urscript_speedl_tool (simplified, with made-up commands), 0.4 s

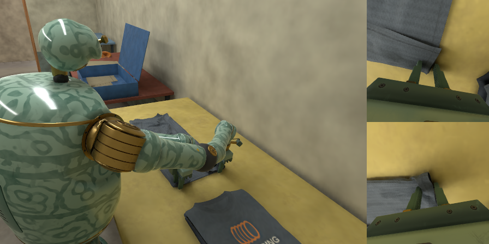R 185 711 946, -6 99 10, 52 11 -84, 31. L 4 711 828, -7 99 10, 52 12 -84, 29. Base. Camera 726, 2 45 89, 100 -4 0

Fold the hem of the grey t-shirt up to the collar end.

right: speedl(in_tool([0.000, -0.010, 0.002, 0.07, 0.01, 0.00]), a=5)
right: rq_move(210)
left: speedl(in_tool([0.002, -0.010, 0.002, 0.06, -0.01, 0.01]), a=5)
left: rq_move(212)
set_base([0.000, 0.000, 0.000])
